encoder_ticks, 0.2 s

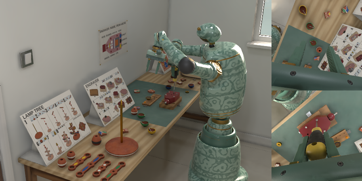R joints 98 9 -68 118 152 -141 -158, 343 2 249, -1 1 -100, 61 79 0, 31. L joints 142 60 -98 112 155 -139 13, 455 332 374, 20 18 -96, 98 -1 20, 48. Torso joints 246. Base. Camera 117 2371 1079, 20 -91 -38, -98 -21 1
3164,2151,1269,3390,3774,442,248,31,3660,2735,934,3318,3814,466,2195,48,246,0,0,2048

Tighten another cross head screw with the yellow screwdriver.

3163,2203,1283,3397,3795,425,210,0,3660,2734,934,3317,3815,466,2196,48,246,0,0,2048
